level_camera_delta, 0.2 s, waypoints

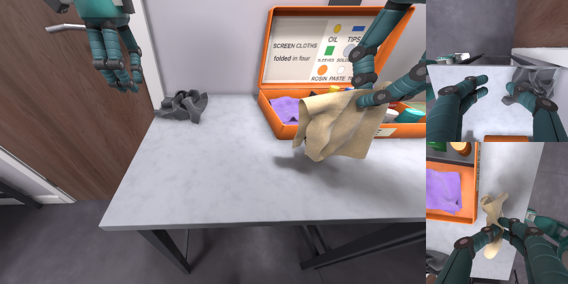R 209 78 188, 0 100 1, 20 1 -98, 0, tips 0 -3 146, 12 9 147, -12 10 147. L -166 101 301, 0 100 0, 1 0 100, 30, tips 0 24 145, 12 -23 146, -12 -23 147. Base. Head 0 42. Camera 227, 0 67 74, 100 0 0

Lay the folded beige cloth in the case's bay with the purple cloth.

R522500504500515499500t500522487i500483493m500484493 L500500500500500500501t500500500i500500500m500500500 B500500500 E499500
